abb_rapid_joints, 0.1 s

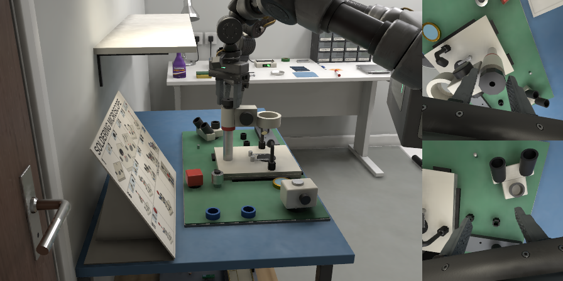R joints 112 26 -126 87 -55 17 112, 623 -233 922, 13 11 -98, 65 -76 0, 71. L joints 115 -13 -119 61 -71 38 51, 583 -25 996, 0 0 -100, 92 -39 0, 48. Torso joints 678. Camera 304 1162 1360, 25 -89 -37, -96 -27 -1
T_ROB_R: MoveAbsJ [112.2,25.9,-126.0,87.3,-55.0,17.3,112.1], vmax, fine, tool0;
T_ROB_R: g_MoveTo 71.1;
T_ROB_L: MoveAbsJ [115.4,-12.5,-119.3,61.0,-70.9,38.1,51.0], vmax, fine, tool0;
T_ROB_L: g_MoveTo 47.7;
Set_torso [677.9];

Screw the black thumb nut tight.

T_ROB_L: MoveAbsJ [115.5,-12.6,-119.4,61.0,-70.8,38.2,53.8], vmax, fine, tool0;
